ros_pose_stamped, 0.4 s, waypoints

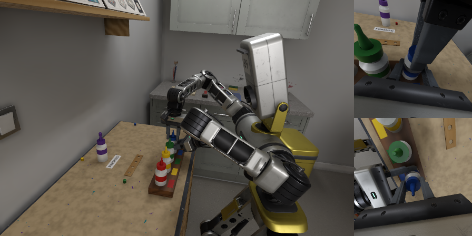R 383 -174 1000, 0 0 -100, 97 -25 0, 35. L 383 -175 954, 83 -30 -47, -35 -94 0, 44. Base. Camera 362 685 1481, 1 -91 -40, -100 -4 6
right_pose: {position: {x: 0.3831, y: -0.1740, z: 1.0003}, orientation: {x: 0.791, y: 0.612, z: 0.000, w: 0.000}}
right_gripper: {position: 0.0355}
left_pose: {position: {x: 0.3828, y: -0.1751, z: 0.9538}, orientation: {x: 0.844, y: -0.152, z: 0.507, w: 0.089}}
left_gripper: {position: 0.0439}
base: {forward: 0.0000, left: 0.0000, turn_left: 0.000}

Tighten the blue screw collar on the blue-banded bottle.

right_pose: {position: {x: 0.3836, y: -0.1746, z: 1.0002}, orientation: {x: 0.799, y: 0.601, z: -0.001, w: 0.000}}
right_gripper: {position: 0.0293}
left_pose: {position: {x: 0.3821, y: -0.1746, z: 0.9538}, orientation: {x: 0.845, y: -0.148, z: 0.507, w: 0.086}}
left_gripper: {position: 0.0376}
